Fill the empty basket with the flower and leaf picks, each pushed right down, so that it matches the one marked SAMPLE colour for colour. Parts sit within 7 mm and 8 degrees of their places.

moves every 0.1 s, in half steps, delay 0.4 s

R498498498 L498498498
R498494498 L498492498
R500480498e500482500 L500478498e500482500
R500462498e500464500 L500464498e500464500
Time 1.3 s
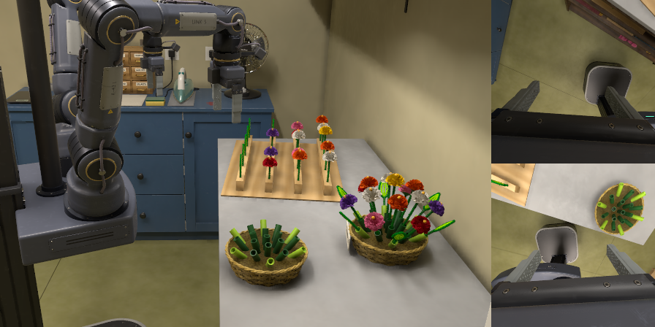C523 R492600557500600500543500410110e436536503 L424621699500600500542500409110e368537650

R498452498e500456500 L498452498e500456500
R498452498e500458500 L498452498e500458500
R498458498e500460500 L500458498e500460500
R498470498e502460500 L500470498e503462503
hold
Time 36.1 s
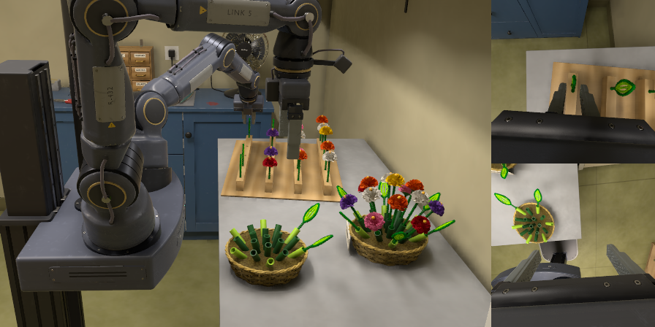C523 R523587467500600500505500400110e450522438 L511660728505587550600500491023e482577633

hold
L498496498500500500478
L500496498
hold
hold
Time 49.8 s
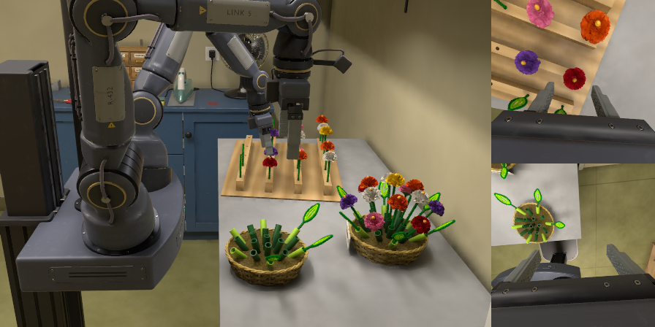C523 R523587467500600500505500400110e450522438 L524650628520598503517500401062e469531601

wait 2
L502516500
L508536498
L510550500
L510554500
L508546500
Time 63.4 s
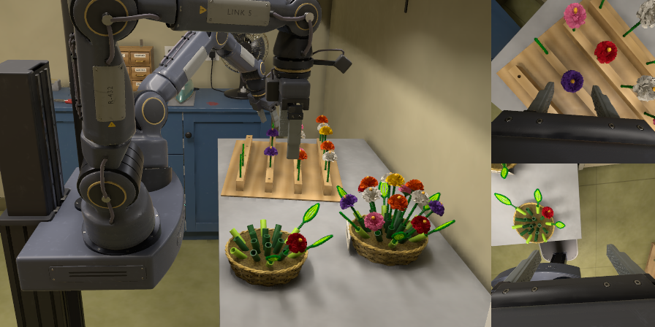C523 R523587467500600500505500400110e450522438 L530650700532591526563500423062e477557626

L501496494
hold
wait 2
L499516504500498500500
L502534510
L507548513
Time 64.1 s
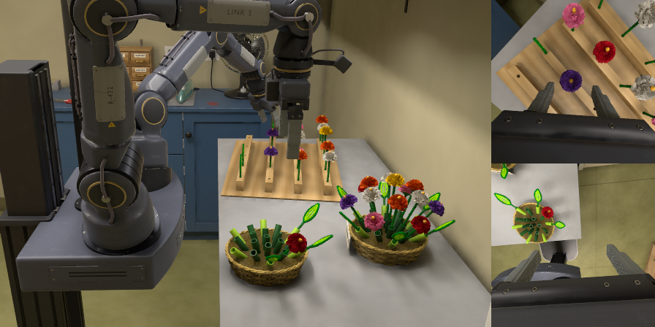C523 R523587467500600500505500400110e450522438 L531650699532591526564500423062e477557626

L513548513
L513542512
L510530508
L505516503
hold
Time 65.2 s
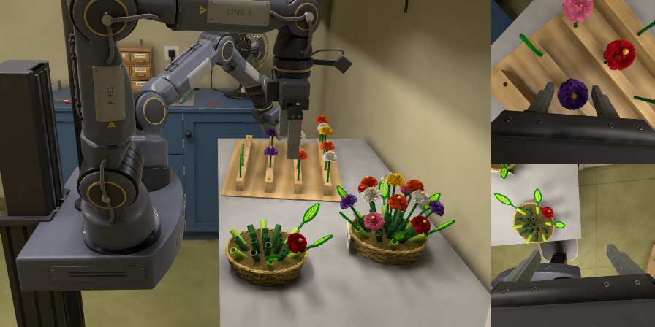C523 R523587467500600500505500400110e450522438 L534664703531591526564500423062e481569630

L500498498502500500490
L498498498502500500490
hold
L498498498
hold
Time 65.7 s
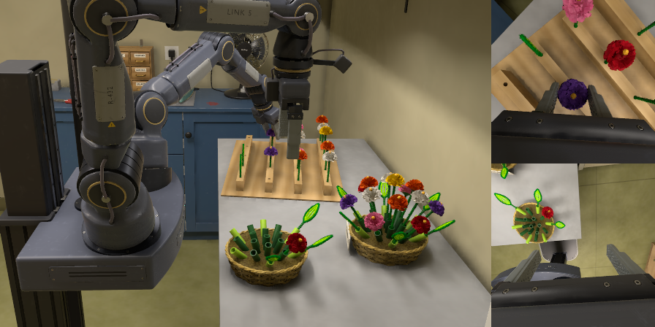C523 R523587467500600500505500400110e450522438 L534664703531591526564500423047e481569630

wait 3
L498474498
L498448498
L499422496
L497412488
L499406466498500502500
L501414438499502504500
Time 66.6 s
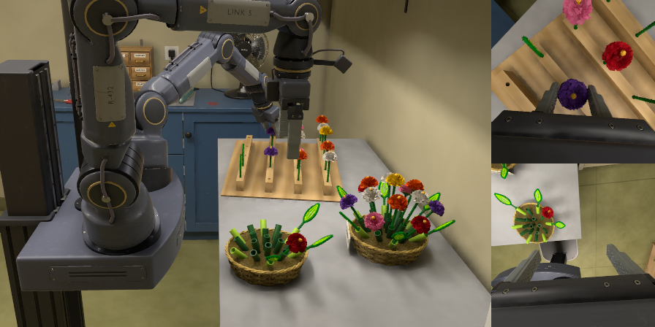C523 R523587467500600500505500400110e450522438 L534658703531591526564500423047e481566629

L502426418499504506500
L501440403498504509500
L502454395496506511500
L503462393496506511500
L505470390496506511500
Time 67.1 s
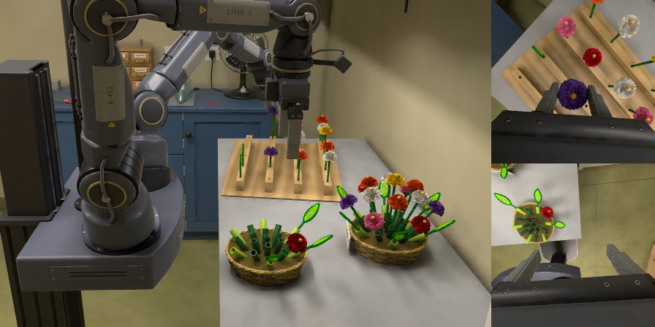C523 R523587467500600500505500400110e450522438 L535636692529592526563502422047e477548618

L506474388497508513500
L506478386497508513500
L506482386497508513500
L508486388497508513500
L510488385497506513500
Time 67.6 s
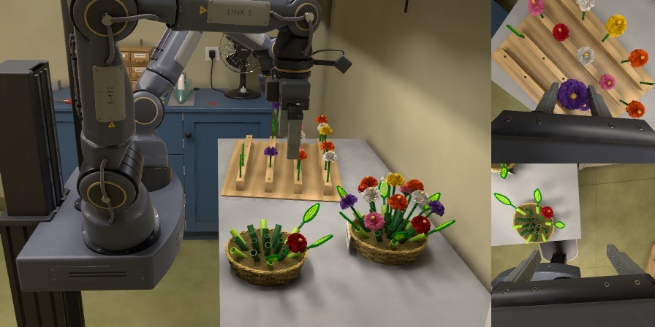C523 R523587467500600500505500400110e450522438 L536626663521595522558506419047e473534602

L512490387496506511500
L512492387496508511500e505490456
L511494391496508511500
L515496390496506511500
L516500388496506511500
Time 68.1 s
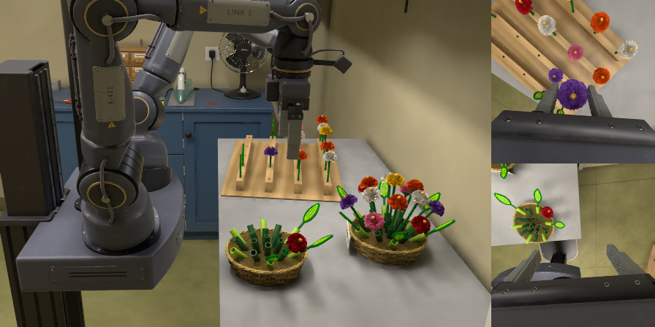C523 R523587467500600500505500400110e450522438 L539623632512598518552510415047e471528590

L516502388496508511500
L517504390496508511500
L519504389496506511500
L521506391496506511500
L521508389496508511500
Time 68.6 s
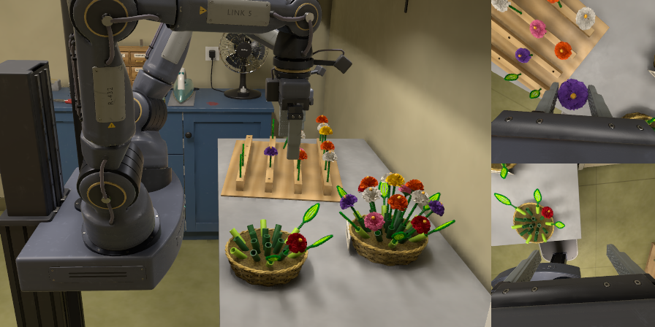C523 R523587467500600500505500400110e450522438 L543622602503599515545512411047e474527579

L521512391496508511500
L521514391496508511500
L520516393496506511500
L520518393496506511500
L519522391496508511500
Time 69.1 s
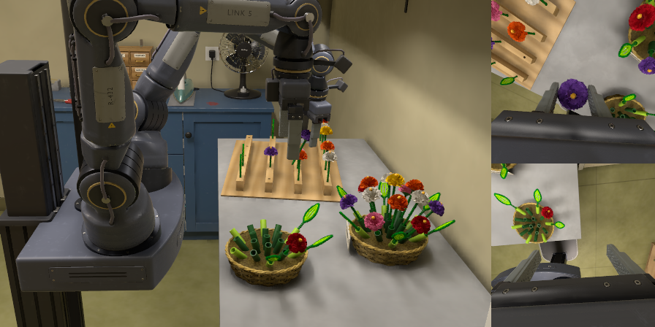C523 R523587467500600500505500400110e450522438 L549625572493599512537514408047e483532567

L518526394496508511500
L514530397498506509500
L510534397497504507500
L501544403497504505500
L491554414497504505500
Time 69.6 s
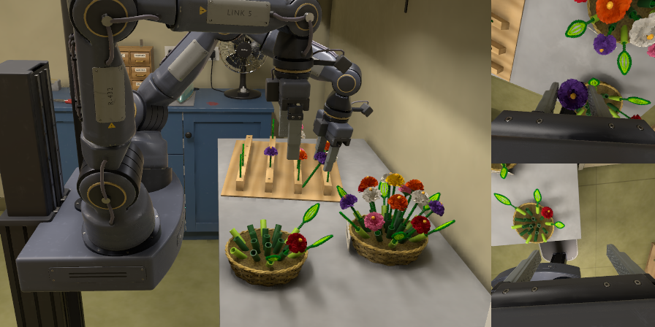C523 R523587466500600500505500400110e450522438 L555630543482598511529515406047e495543552

L479552441
L475542471e496512474
L482524492
L494508499
hold
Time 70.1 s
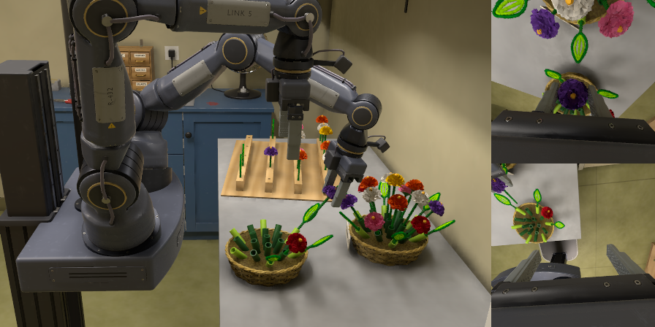C523 R523587466500600500505500400110e450522438 L555643519477597510525516404047e501555540

L498498502
hold
hold
L497498503
L497500505
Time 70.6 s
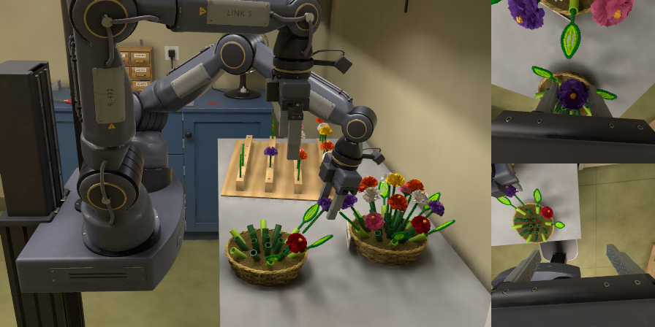C523 R523587466500600500505500400110e450523438 L553646517478597510525515404047e500555538

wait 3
L492506502
L484514501
L480520500
L478524501
L478526501
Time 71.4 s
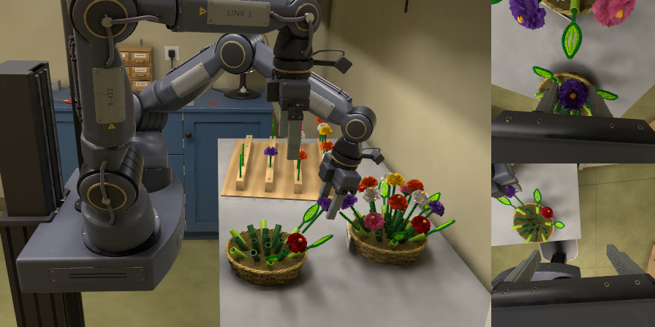C523 R523587466500600500505500400110e450523438 L553647518478597510525515404047e500555538

L477526499
L480524500
L482518502
L488510503
L494504501
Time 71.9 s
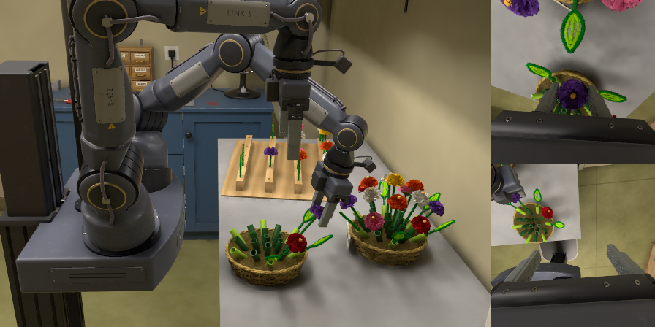C523 R523587466500600500505500400110e450523438 L548652518478597509525515404047e499554537

hold
hold
L494504501500500500515
hold
hold
hold
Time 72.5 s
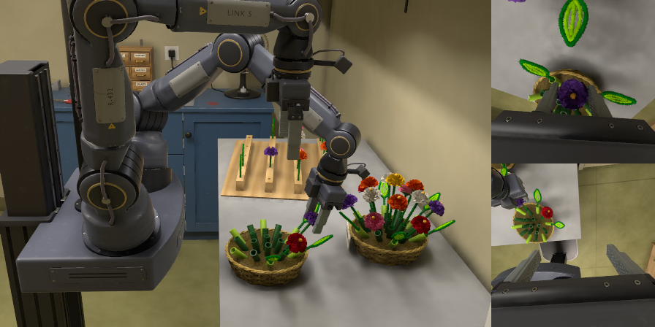C523 R523587466500600500505500400110e450523438 L545656517478597510525515404047e499554537

hold
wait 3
L504476499
L508454500
L512436516
L513432540
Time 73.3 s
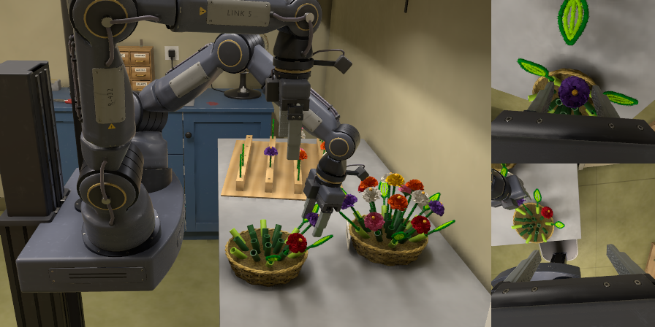C523 R523587466500600500505500400110e450523438 L545657517478597510525515404062e499554536

L512444571500500498500
L508462594499500496500
L505474605497502497500
L501478608497502497500
L501484608497502495500
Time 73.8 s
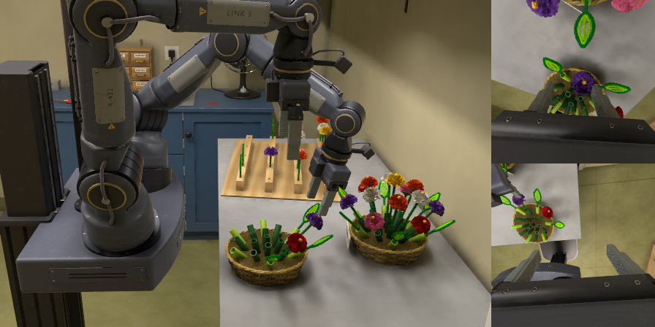C523 R523587466500600500505500400110e450523438 L548642525479597510525515404062e496547543

L501486606497504495500
L502488610499504494500
L501490608499502494500
L502492610499502494500
L501494608497502495500
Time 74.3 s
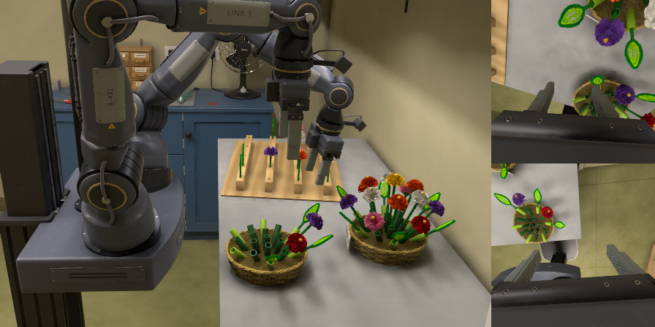C523 R523587466500600500505500400110e450523438 L550637554483598507524511403062e492539560

L501496608497502495500
L501498606499502494500
L501498606499502494500
L499500609499504494500
L499504607497504495500
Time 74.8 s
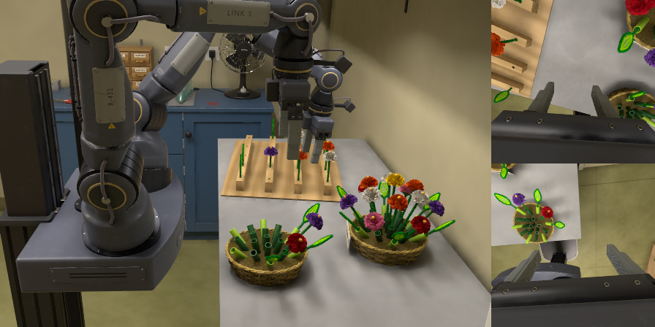C523 R523587467500600500505500400110e450523438 L550635583488599505522507403062e490537575

L501506606497502495500e506518544
L501508606499502494500
L498512605499502494500
L498516605496502493500
L500522604496502493500
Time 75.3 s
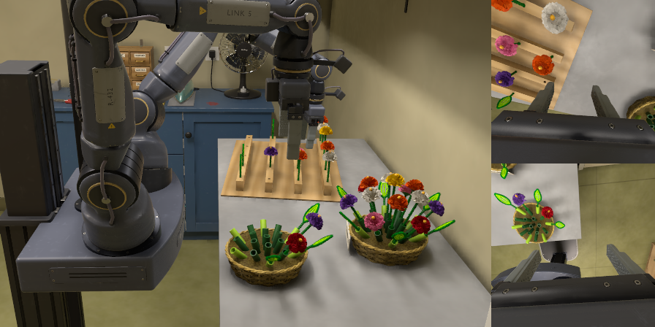C523 R523587467500600500505500400110e450523438 L551636610493600503520504402062e489539586

L501532596
L498542586499502496500
L497544562
L499542533
L499524513
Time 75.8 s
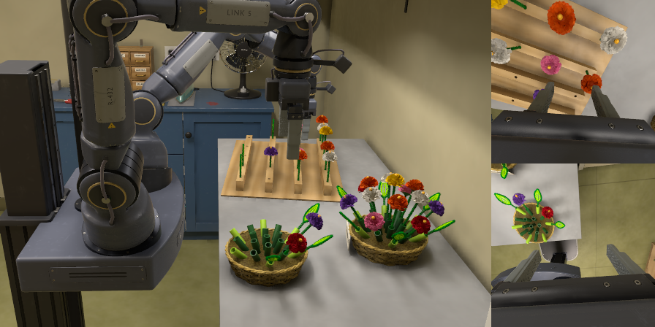C523 R523587467500600500505500400110e450523438 L551642641498600500518500402062e492550603

L498506502
hold
hold
hold
hold
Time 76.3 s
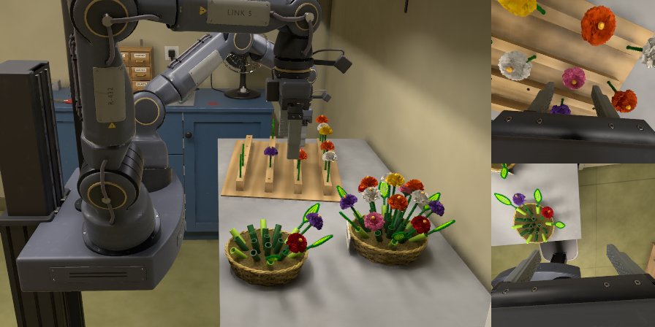C523 R523587467500600500505500400110e450523438 L551650650500600500517500401062e494557609

L499498496
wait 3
L500518498
L500538498502500500500
L500554498
L498556498
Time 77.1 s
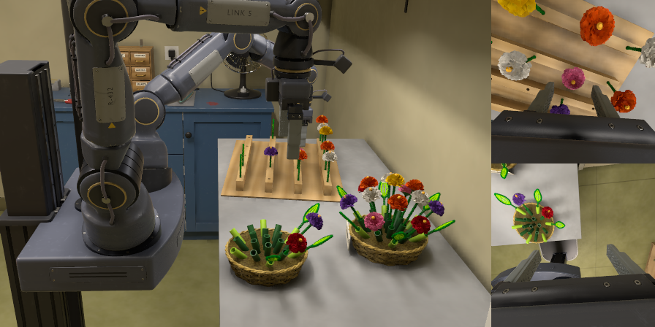C523 R523587467500600500505500400110e450523438 L551650650500600500517500401062e495557609

L498550498
L500536498
L498518500500500498500
L498506498
L498498498
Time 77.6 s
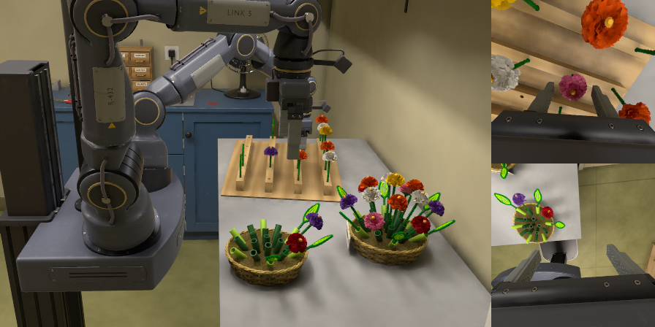C523 R523587467500600500505500400110e450523438 L552663650500600501517501402062e498564610

L500498498500500500460
L498498498500500500460
L498498498500500500460
hold
L500498498500500500460
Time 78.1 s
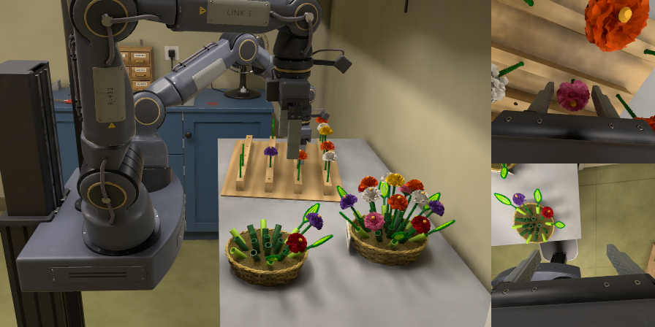C523 R523587467500600500505500400110e450523438 L552666650500600500517500402062e498565611

L498498498500500500490
L498498498500500500490
L498498500500500500490
hold
L498498498
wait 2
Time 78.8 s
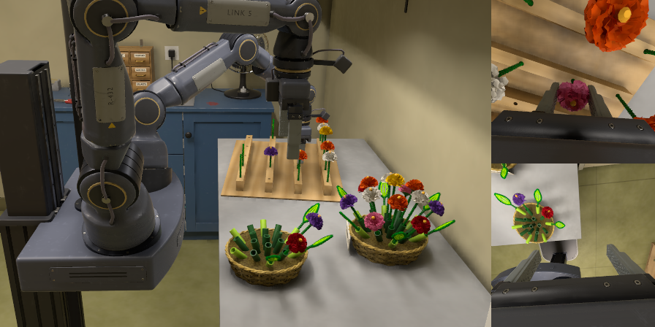C523 R523587467500600500505500400110e450523438 L552666650500600500517500402046e498565611

hold
L500476498
L500450498
L498426498
L496412499
L498400498502500500500
L497392495504500499500
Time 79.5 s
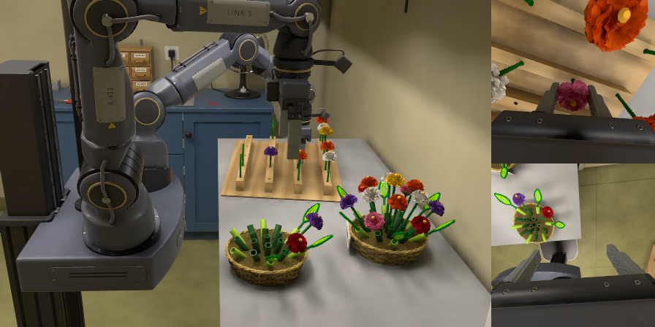C523 R523587467500600500505500400110e450523438 L552663650500600500517500402046e497563610

L486402474505502497500
L476414454507502496500
L464438430509502496500
L454462414510502498500
L451478406512502497500e441436445
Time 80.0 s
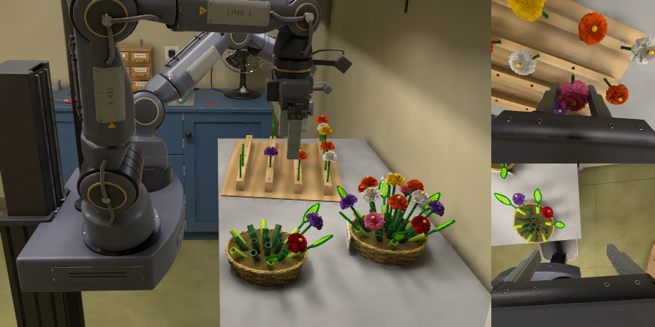C523 R523587467500600500505500400110e450523438 L551638649501600502517502402046e489548605

L452486402511502495500e442444449
L452492402509502496500
L452494404509502496500
L454496404509502496500
L456500401509502496500
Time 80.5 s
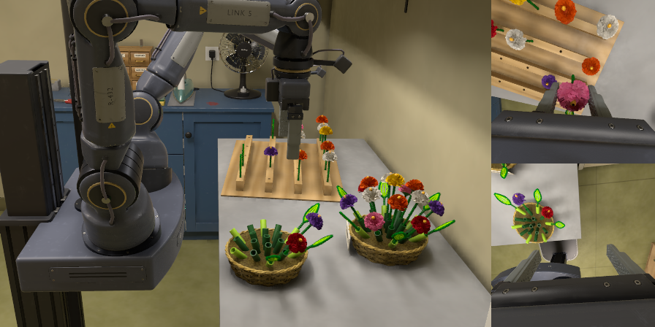C523 R523587467500600500505500400110e450522438 L541626628505599512515511402046e473530592

L456502401509502496500
L458504401509502496500
L460506400509502496500
L462506402509502496500
L464508399511502495500
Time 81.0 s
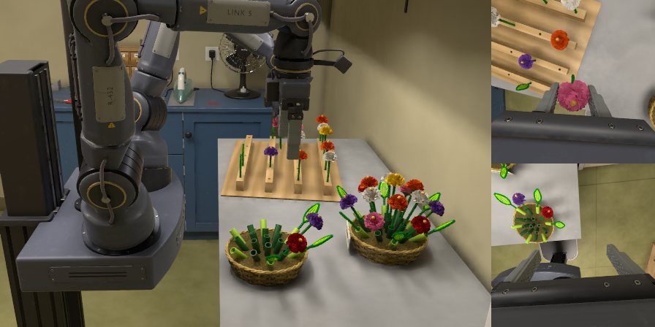C523 R523587467500600500505500400110e450522438 L530626604510598520514518403046e461523585

L466510401509502496500
L466512399510502498500
L468512399509502496500
L471512398509502496500
L472514400509502496500
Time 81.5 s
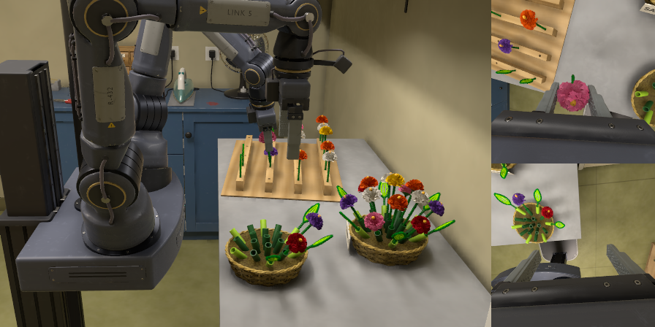C523 R523587467500600500505500400110e450522438 L519628574515594530513529405046e456520574

L475516397509502496500e502514405
L477516396509502496500
L478516400509502496500
L480518400509502496500
L482520400509504496500
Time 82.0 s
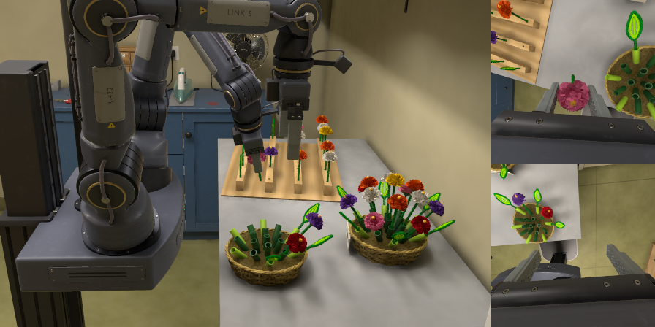C523 R523587466500600500505500400110e450522438 L511631546519590539512537408046e457521552

L484522397509504496500
L486524397509502496500
L488524400507502496500
L489528404505502497500
L490530410503502497500
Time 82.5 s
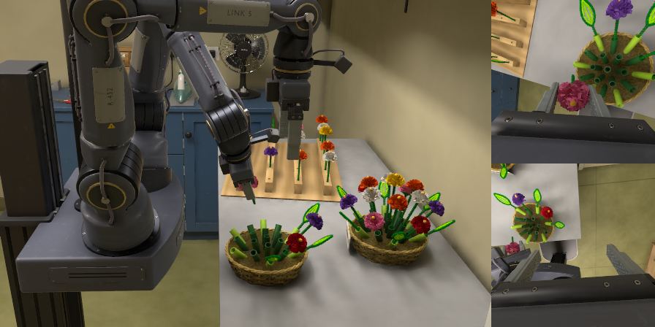C523 R523587466500600500505500400110e450523438 L506637518524585547512546412046e457530527

L497532429
L501532457500500498500
L502520483
L499506496
hold
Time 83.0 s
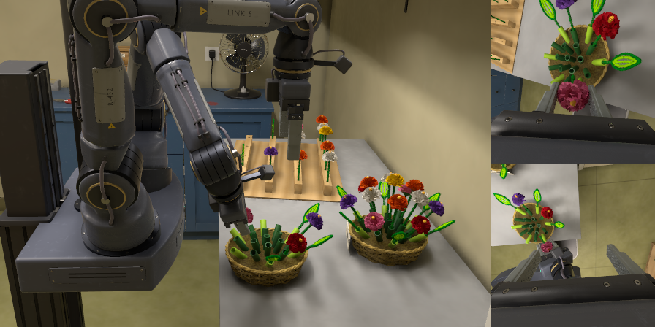C523 R523587466500600500505500400110e450523438 L504643494526581553512551415046e457542510

hold
hold
hold
L499498504
hold
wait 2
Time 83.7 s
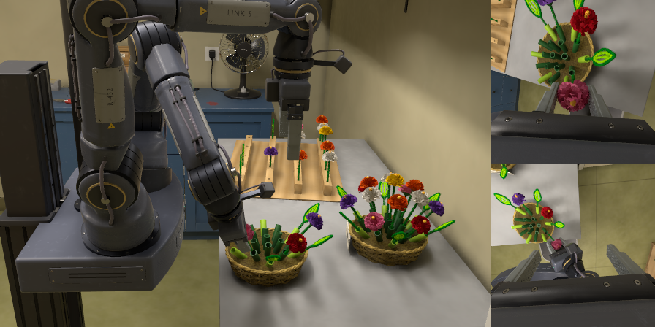C523 R523587466500600500505500400110e450523438 L504648487527581553513551415046e457548506

L500504508
L501510514498502500500
L504518518
L506524519
L507528521
L509528521
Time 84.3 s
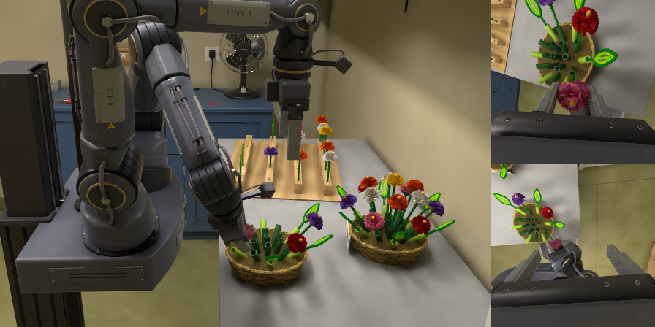C523 R523587466500600500505500400110e450523438 L505649489527581552512551415046e458548506

L506524519
L503518516
L502510510
hold
hold
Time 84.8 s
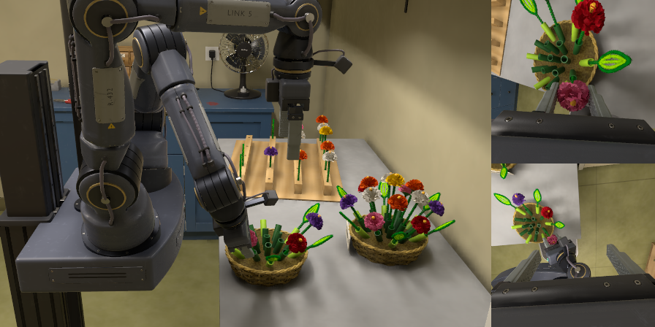C523 R523587466500600500505500400110e450523438 L507656494527581552512551414046e460550505

hold
L499502504500500500516
hold
hold
hold
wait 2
